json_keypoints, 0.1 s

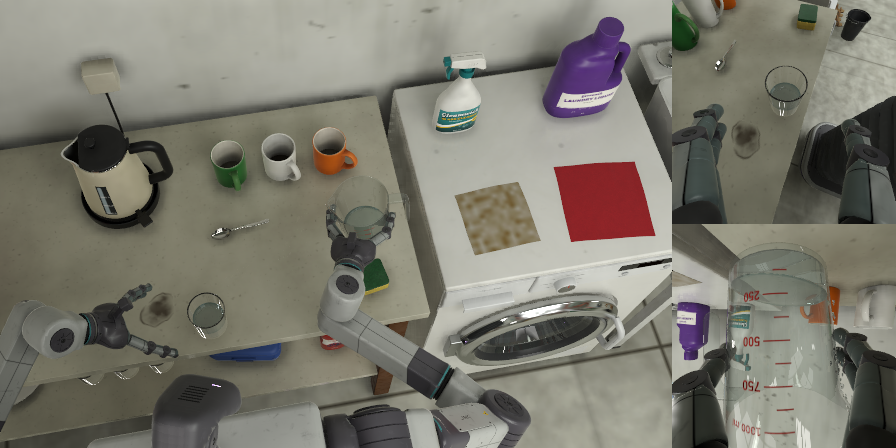R 574 -345 147, 87 -35 -35, 32 94 -14, 108, tips 0 -63 147, 12 61 148, -12 62 147. L 413 109 147, 22 -68 -70, -95 -31 0, 126, tips 0 75 146, 12 -74 147, -12 -74 147. Camera -164 -138 1663, 43 -9 -90, -18 -98 1
{"right": {"points": [469.4, -303.6, 189.3, 553.2, -405.1, 155.8, 593.8, -285.5, 137.7], "thumb": [0.0, -63.2, 146.5], "index": [11.5, 61.1, 148.2], "middle": [-11.5, 61.9, 147.1]}, "left": {"points": [386.5, 190.1, 231.6, 343.2, 86.7, 146.9, 482.2, 131.5, 147.1], "thumb": [0.0, 74.9, 145.8], "index": [11.5, -73.7, 146.9], "middle": [-11.5, -73.9, 146.9]}}

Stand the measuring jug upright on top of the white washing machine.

{"right": {"points": [501.9, -338.6, 192.9, 574.6, -443.3, 156.4, 624.9, -343.1, 143.6], "thumb": [0.0, -26.5, 146.8], "index": [11.5, 31.3, 149.2], "middle": [-11.5, 30.6, 149.8]}, "left": {"points": [385.8, 191.6, 233.7, 342.3, 88.2, 149.1, 481.4, 132.8, 149.2], "thumb": [0.0, 75.6, 145.6], "index": [11.5, -73.1, 147.1], "middle": [-11.5, -73.4, 147.1]}}
